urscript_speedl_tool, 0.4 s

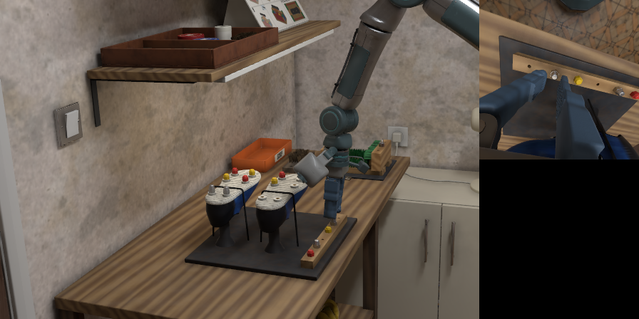R 204 670 1711, -10 99 -3, -38 -7 -92, 23. Camera 1557, -1 29 96, 100 5 0

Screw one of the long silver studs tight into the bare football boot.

speedl(in_tool([0.002, -0.008, 0.052, 0.00, 0.00, 0.00]), a=5)
rq_move(190)
